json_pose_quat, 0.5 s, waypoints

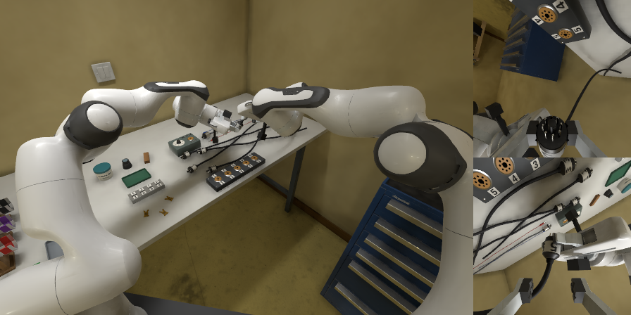R 750 82 1091, 39 69 -61, -52 71 47, 45. L 771 141 1031, 2 -92 -39, 97 11 -22, 31. Camera -78 13 1528, 78 12 -61, 15 -99 0
{"right": {"position": [0.750, 0.082, 1.091], "rotation": [0.294, -0.186, 0.878, 0.330], "gripper": 0.045}, "left": {"position": [0.771, 0.141, 1.031], "rotation": [0.344, 0.508, 0.660, -0.432], "gripper": 0.031}}

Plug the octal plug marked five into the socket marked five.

{"right": {"position": [0.755, 0.092, 1.078], "rotation": [0.305, -0.172, 0.863, 0.366]}, "left": {"rotation": [0.346, 0.508, 0.659, -0.433], "gripper": 0.000}}
